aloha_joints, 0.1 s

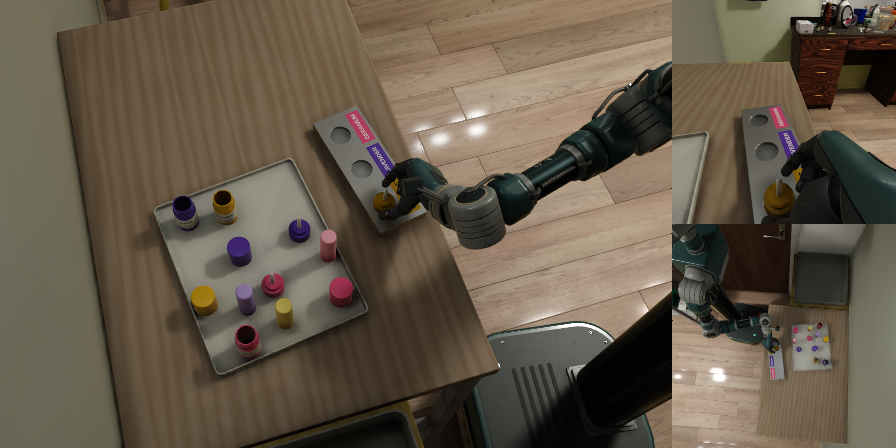R joints -9 17 -20 105 -37 -91 140, 415 -268 863, 55 -15 -82, -26 -97 0, 30, tips 15 16 125, 15 77 126, 6 44 74, -10 40 66, -22 39 59. Torso joints 861. Camera 614 297 1896, -9 -45 -89, -99 16 2
[-0.158, 0.288, -0.355, 1.827, -0.648, -1.589, 2.439, 0.31, 0.015, 0.016, 0.125, 0.015, 0.077, 0.126, 0.006, 0.044, 0.074, -0.010, 0.040, 0.066, -0.022, 0.039, 0.059, 0.861]

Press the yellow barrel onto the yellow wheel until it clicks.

[-0.127, 0.308, -0.356, 1.874, -0.641, -1.611, 2.410, 0.31, 0.015, 0.016, 0.125, 0.015, 0.078, 0.126, 0.006, 0.044, 0.074, -0.010, 0.040, 0.066, -0.021, 0.039, 0.059, 0.860]
